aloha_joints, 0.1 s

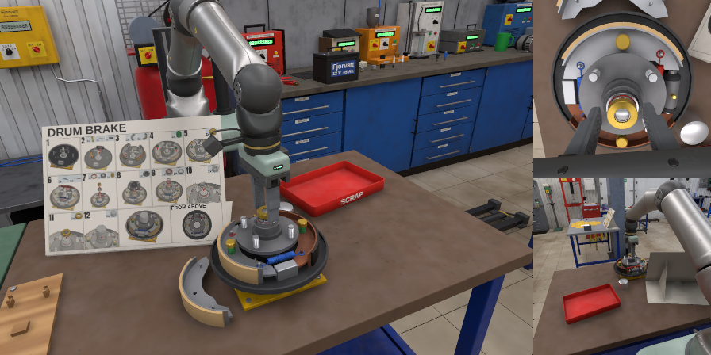R joints 2 53 7 61 -6 66 89, 710 19 148, 0 0 -100, -100 -10 0, 46. Torso joints 587. Camera 1232 -169 487, -84 31 -44, 37 93 -6
[0.031, 0.931, 0.120, 1.065, -0.105, 1.151, 1.555, 0.42, 0.587]

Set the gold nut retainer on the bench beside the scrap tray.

[0.032, 0.925, 0.119, 1.077, -0.106, 1.136, 1.556, 0.06, 0.587]
